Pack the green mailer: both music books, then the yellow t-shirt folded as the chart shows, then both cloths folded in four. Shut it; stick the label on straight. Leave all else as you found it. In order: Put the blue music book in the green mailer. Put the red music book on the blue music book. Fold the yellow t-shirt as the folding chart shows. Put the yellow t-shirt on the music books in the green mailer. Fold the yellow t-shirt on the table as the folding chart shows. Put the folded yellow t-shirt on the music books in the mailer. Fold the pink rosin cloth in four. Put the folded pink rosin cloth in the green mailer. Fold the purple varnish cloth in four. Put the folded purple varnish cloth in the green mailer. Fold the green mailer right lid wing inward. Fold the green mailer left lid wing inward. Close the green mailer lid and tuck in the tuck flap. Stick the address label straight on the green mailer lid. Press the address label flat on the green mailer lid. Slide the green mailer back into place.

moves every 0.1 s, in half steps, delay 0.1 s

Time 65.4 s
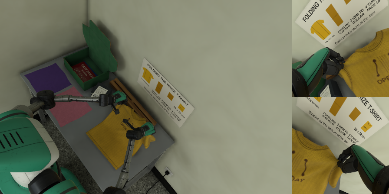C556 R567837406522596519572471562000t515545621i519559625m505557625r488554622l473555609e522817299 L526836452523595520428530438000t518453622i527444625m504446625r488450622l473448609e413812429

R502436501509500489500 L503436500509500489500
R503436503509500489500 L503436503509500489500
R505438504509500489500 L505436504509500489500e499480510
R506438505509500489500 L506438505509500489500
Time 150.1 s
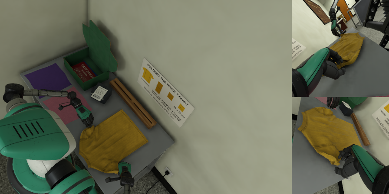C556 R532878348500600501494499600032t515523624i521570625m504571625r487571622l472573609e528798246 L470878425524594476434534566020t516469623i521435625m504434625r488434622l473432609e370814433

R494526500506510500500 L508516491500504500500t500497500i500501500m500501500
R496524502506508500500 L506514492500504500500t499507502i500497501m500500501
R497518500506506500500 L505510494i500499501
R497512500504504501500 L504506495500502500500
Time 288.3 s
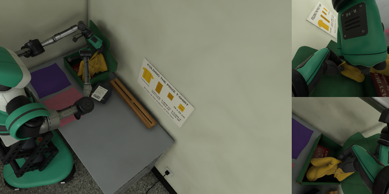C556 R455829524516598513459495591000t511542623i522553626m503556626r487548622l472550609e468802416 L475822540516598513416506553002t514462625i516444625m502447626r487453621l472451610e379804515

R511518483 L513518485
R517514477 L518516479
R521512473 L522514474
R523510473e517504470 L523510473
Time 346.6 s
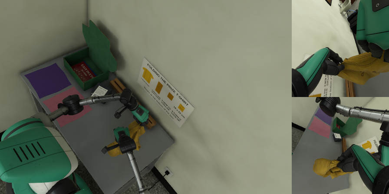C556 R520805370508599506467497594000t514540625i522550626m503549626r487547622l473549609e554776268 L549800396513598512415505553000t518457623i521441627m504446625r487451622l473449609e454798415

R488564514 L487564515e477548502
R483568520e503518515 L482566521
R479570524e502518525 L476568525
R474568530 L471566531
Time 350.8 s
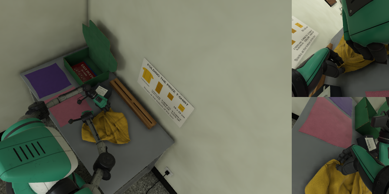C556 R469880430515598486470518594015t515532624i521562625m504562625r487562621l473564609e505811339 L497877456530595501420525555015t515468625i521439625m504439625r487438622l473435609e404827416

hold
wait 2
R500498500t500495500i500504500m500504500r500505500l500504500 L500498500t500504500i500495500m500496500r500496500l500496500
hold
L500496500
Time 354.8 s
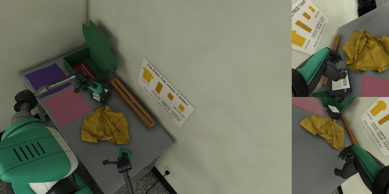C556 R530856362501600500507500600042t515519624i521575625m504576625r487576622l472577609e549798255 L483844461506600505403504524042t515482625i521425626m504425625r487424622l473423609e388812423

hold
R487502512500496500500
R472504526500494500500
R459506542500490500500
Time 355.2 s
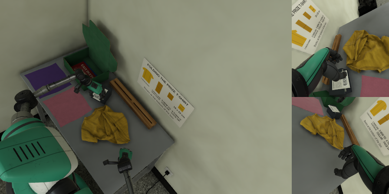C556 R528856363501600500505500600042t515519624i521575625m504576625r487576622l472577609e550799259 L483844461506600505403504524042t515482625i521425626m504425625r487424622l473423609e388812423

R450506552500488500500t500499500l500501500
R441506560500486500500e508518577
R436508566500486500500
R431508572500484500500
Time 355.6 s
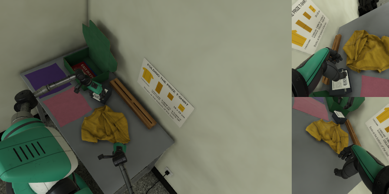C556 R516858376501600500495500600042t515518624i521575625m504576625r487576622l472578609e551803274 L483844461506600505403504524042t515482625i521425626m504425625r487424622l473423609e388812423

R425510575500482500500i500501500
R424510577500480500500
R423512579500478500500e475514597
R424512577503478500500e469510595
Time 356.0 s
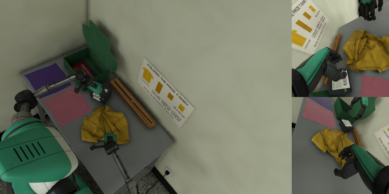C556 R500860392500600499481501598043t515518624i521576625m504576625r487576622l472578609e547808295 L483844461506600505403504524042t515482625i521425626m504425625r487424622l473423609e388812423

R426514574503478500500m500501500r500501500e464508588
R430516569502478501500
R434516565500478500500
R434520562500474500500
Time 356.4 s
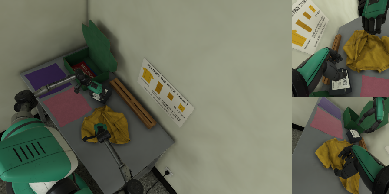C556 R486863405500600499468501595043t515518624i521576625m504576625r487577622l472578609e538810312 L483844461506600505403504524042t515482625i521425626m504425625r487424622l473423609e388812423

R434526562501470498500
R435534560498466499500
R438538557498466499500
R450538547498472499500
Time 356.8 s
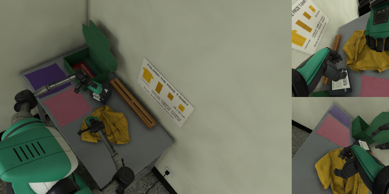C556 R472869417501600497448503585043t515518624i521576625m504577625r487577622l472578609e524811327 L483844461506600505403504524042t515482625i521425626m504425625r487424622l473423609e388812423

R463538531498478499500
R481538516500486500500
R494538508503492500500
R497536503
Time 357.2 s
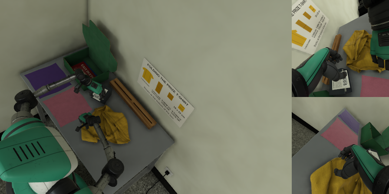C556 R465877423503600496436504577043t515518624i521576625m504577625r487577622l472578609e515814332 L483844461506600505403504524042t515482625i521425626m504425625r487424622l473423609e388812423

R497532503500498500500
R499528502500498500500
R499520502
hold
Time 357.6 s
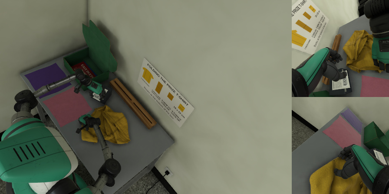C556 R465884424503600497435504576043t515518624i521576625m504577625r487577622l472578609e512816333 L483844461506600505403504524042t515482625i521425626m504425625r487424622l473423609e388812423

R500502500
R501500498
hold
hold
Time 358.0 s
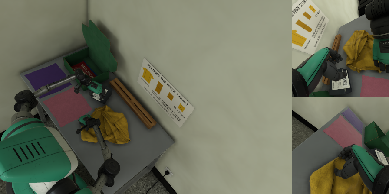C556 R465885423503600497435504576043t515518624i521576625m504577625r487577622l472578609e512817332 L483844461506600505403504524042t515482625i521425626m504425625r487424622l473423609e388812423

R500502500m501500500
R500504500
hold
R501504498m500500501 L500500500
hold
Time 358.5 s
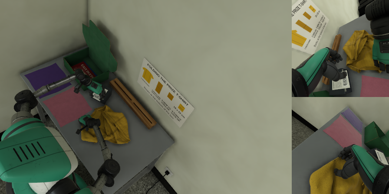C556 R465885424502600498435503576043t515518624i521576625m504576625r487577622l472578609e512817332 L483844461506600505403504524042t515482625i521425626m504425625r487424622l473423609e388812423

R501506498t500502500i500498500m500498501r500497500l500498500
R504506495t500505500m500499500r500494500l500495500
R506506492t501516498i500492499m500497500l500495500
R508504491t502527493i500486497m500493499r500496500l500496500
R508504491t503531489i499482496m500491498r500497500l500496500
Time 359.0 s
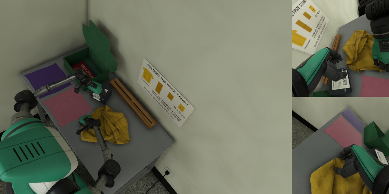C556 R465885423502600498435503576023t516532622i521568624m504572624r487571622l472573609e513817332 L483844461506600505403504524042t515482625i521425626m504425625r487424622l473423609e388812423

R508504491t503524490i499485496m500490498r500495500l500495500
R506504492t501513495i500490498m500492499r500494500l500494500
R505502491i500490498m500494500r500494500l500494500
R505504491t501511496i500488497m500494500r500495500l500495500
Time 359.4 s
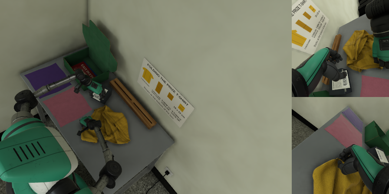C556 R467885421503600498435503576000t517547618i521561624m504562623r487564622l472566609e515817330 L483844461506600505403504524042t515482625i521425626m504425625r487424622l473423609e388812423

R506504492t501512495i499487496m500494499r500495500l500495500
R506506492t501514494i499486495m500494498r500496500l500496500
Ri499485495m500493498r500496500l500496500
R505506497t502515493i500484495
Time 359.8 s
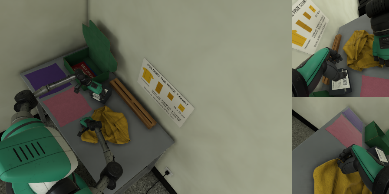C556 R467885420502600498435503576000t517548619i520561624m504561624r487559622l472561609e516818329 L483844461506600505403504524042t515482625i521425626m504425625r487424622l473423609e388812423

hold
Rt502516492i500483494m501492498r500498500l501498500
Rt502517492i499483494r500498500
Ri499482493m501492497r500498500l500498500
Rt501518491r500498500l500498500
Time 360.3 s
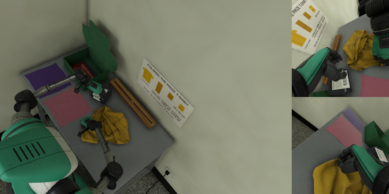C556 R468885420502600498435503576000t517548620i521561625m504559624r487556622l472558609e516818329 L483844461506600505403504524042t515482625i521425626m504425625r487424622l473423609e388812423

Rm500492497
hold
Ri499481493
R503504497r500499500l500499500
R504498493498502499500m501492497
R503492490498506499500t502519490
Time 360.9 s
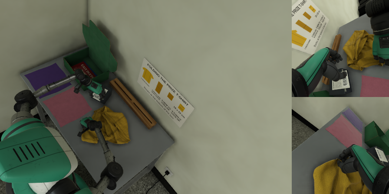C556 R468885419503600497435504576000t517548620i519560625m504557624r487554622l472556609e517818329 L483844461506600505403504524042t515482625i521425626m504425625r487424622l473423609e388812423

R502486488500508500500i501480492r500499500l500499500
R502486486500508500500m501492497
R500488482500510500500
R501492474500512500500t500520490i497480492r500499500l500499500
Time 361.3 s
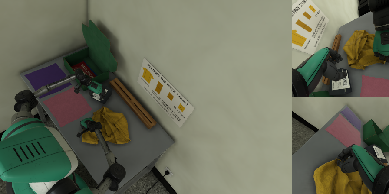C556 R468883417502600497440504580000t519548620i524560626m504556624r487553622l472555609e521817326 L483844461506600505403504524042t515482625i521425626m504425625r487424622l473423609e388812423

R502494467502514501500m500493497
R504498459502518501500
R505498451502520501500t501520489i499479492r500499500l500499500
R505498451503520500500
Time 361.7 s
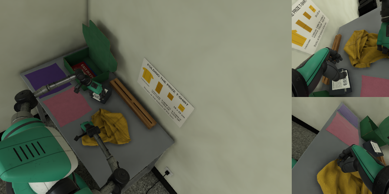C556 R469882409501600498450502587000t518548620i521561626m503555625r487553622l472554609e527819319 L483844461506600505403504524042t515482625i521425626m504425625r487424622l473423609e388812423

R504498456503518500500i499478492
R503498463502514501500t501521489m501493497r500499500
R502498473502510501500l500499500
R502498486502506501500i496479491m501493497r500498500
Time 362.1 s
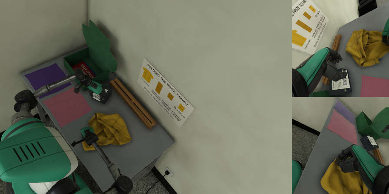C556 R470881401501600500460500592000t519548621i524560627m504554624r487552622l472554609e531822312 L483844461506600505403504524042t515482625i521425626m504425625r487424622l473423609e388812423

R500500494t500522488i495478491m501492497l500499500
Rl500499500
Rt501522488
Ri503477491
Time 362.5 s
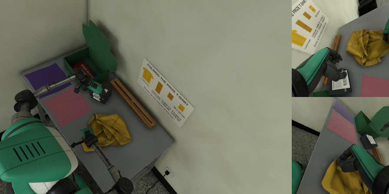C556 R470881400500600500461500592000t518548621i515560626m504553625r487550622l472552610e531822311 L483844461506600505403504524042t515482625i521425626m504425625r487424622l473423609e388812423

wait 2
L501510493500506500500t500499500m500501500r500501500
L499520486502512501500i500501500m500501500l500501500
L500532479500518503500t500494499i500503499
Rm500493496 L501538474500522503500t500498500i500502500m500502500r500502500l500502500
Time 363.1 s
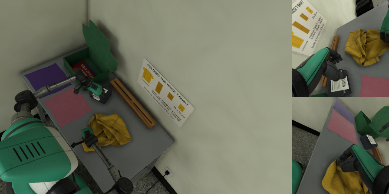C556 R470881400500600500461500592000t518548621i516560626m504553625r487550622l472552610e531822311 L483849458505600505406503533038t515479624i521427625m504425625r487425622l473423609e389813423

L502546470502526501500t500496500i500502500m500501500
L500550469502526501500t499500500m500502500r500502500l500502500
L499554470500526500500t500497500
L498554472500526500500t500501500i500501500m500502500r500501500l500502500
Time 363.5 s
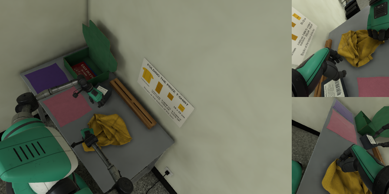C556 R470881400500600500461500592000t518548621i516560626m503553624r487550622l472552610e531822311 L483858453505600505412502548035t515477624i521428625m504427625r487427622l473425609e390817421

L497556476500522503500
L499554483500518503500t500501500
L498554487499516504500
L498554490496514505500
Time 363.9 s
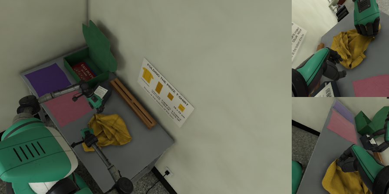C556 R470881400500600500461500592000t518548621i516560626m503553624r487550622l472552610e531822311 L483869449504600504420501560034t515478624i521429625m504429625r487428622l473426609e393820420

L500546494
L500540497499502502500
L499532502
L500528500
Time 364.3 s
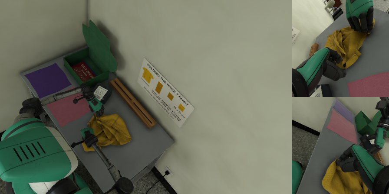C556 R470881400500600500461500592000t518548621i516560626m503553624r487550622l472552610e531822311 L482878448503600502422501563034t515478624i521429625m504429625r487428622l473426609e396823418

L500522500
L498516499
hold
L500502500
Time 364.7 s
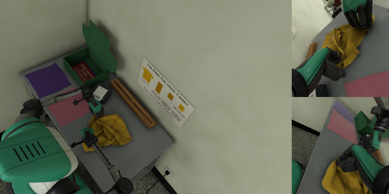C556 R470881400500600500461500592000t518548621i516560626m503553624r487550622l472552610e531822311 L482882448503600503422501563034t515478624i521429625m504429625r487428622l473426609e397824418

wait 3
L501502498
L500504500
L500506500
L500504500
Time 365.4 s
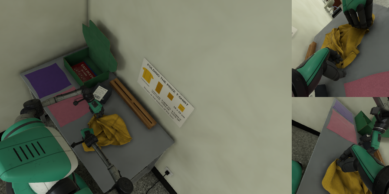C556 R470881400500600500461500592000t518548621i516560626m503553624r487550622l472552610e531822311 L482883448503600503422501563034t515478624i521429625m504429625r487428622l473426609e397825418

L501504498
L501504498t500497500i500503500m500503500r500503500l500503500
L501504498t500495499i500502500m500501500r500506500l500506500
L503504497t500498500m500502500r500503500l500502500
